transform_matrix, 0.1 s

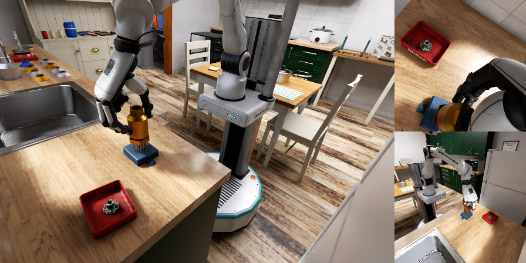R 669 64 134, -36 8 -93, 91 -17 -37, 55, tips 20 28 176, 33 103 178, 9 105 178, -14 61 79, -31 59 72. Base. Camera 946 528 449, -65 -53 -55, -67 74 7
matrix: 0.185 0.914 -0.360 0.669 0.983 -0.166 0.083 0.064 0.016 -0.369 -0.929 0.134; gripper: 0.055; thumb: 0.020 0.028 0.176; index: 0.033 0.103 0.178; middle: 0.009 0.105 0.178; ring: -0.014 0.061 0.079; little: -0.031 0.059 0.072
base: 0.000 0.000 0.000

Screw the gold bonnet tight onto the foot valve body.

matrix: 0.532 0.781 -0.326 0.669 0.846 -0.492 0.204 0.064 -0.001 -0.384 -0.923 0.134; gripper: 0.040; thumb: 0.024 0.063 0.167; index: 0.031 0.087 0.174; middle: 0.009 0.087 0.173; ring: -0.014 0.062 0.079
